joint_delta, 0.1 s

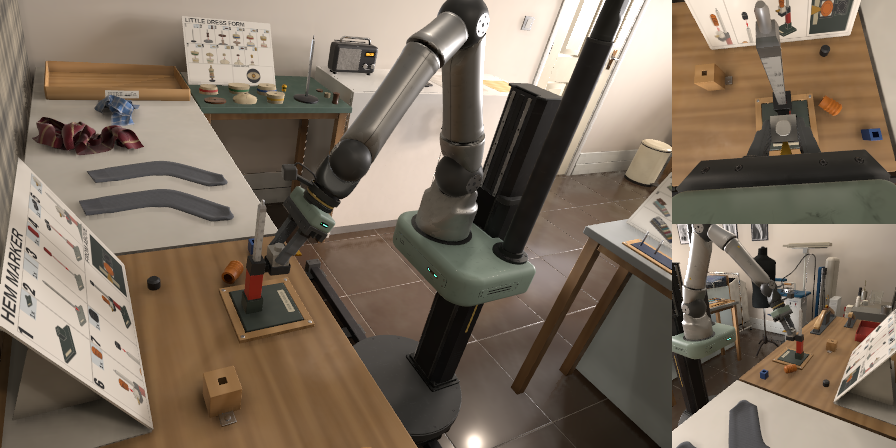R joints -5 16 12 122 -50 16 62, 555 113 942, 54 -1 -84, -1 -100 0, 33. Torso joints 468. Camera 860 795 1471, -45 -73 -51, -89 44 16

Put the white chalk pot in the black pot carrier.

R500500500500500500501467
